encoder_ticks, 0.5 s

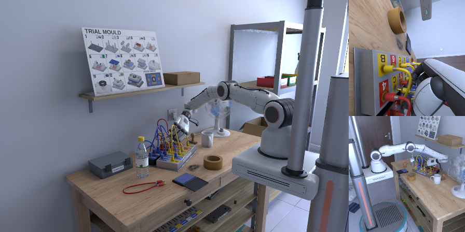R joints 19 76 43 -93 -120 35, 728 -26 69, 37 57 -73, -80 60 7, 0, tips 23 51 153, 26 80 156, 9 64 89, -15 61 80, -31 59 72. Torso joints 554. Base. Camera -319 1084 641, 65 -71 -25, -74 -68 0
2268,2911,2542,987,683,2450,0,23,51,153,26,80,156,9,64,89,-15,61,80,-31,59,72,554,0,0,2048

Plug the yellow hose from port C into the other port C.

2276,2924,2538,984,686,2437,0,28,80,137,32,51,137,9,64,89,-15,62,79,-31,59,72,554,0,0,2048
